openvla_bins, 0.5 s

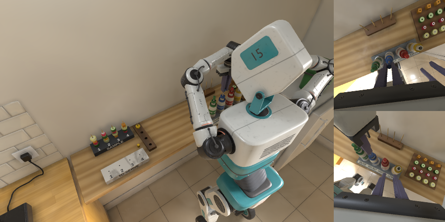R 482 -151 1150, -24 49 84, 64 -56 52, 27. L 346 -134 1145, 5 70 71, 95 -25 18, 14. Base. Camera 921, -4 -70 -71

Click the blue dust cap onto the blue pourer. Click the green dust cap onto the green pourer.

128 128 128 128 128 128 53 128 134 134 128 128 128 0 128 128 128
